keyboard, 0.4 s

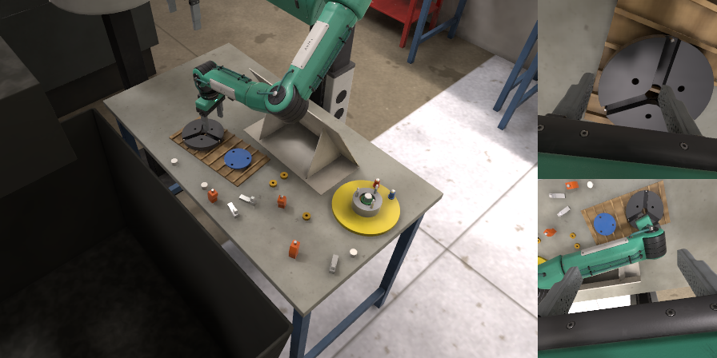R -233 623 1111, 0 100 0, -65 0 76, 110. L -210 1094 1209, 0 100 0, -53 0 -85, 75. Base. Camera 2023, 0 76 65, 100 1 0

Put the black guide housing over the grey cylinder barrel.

L> d1 f11
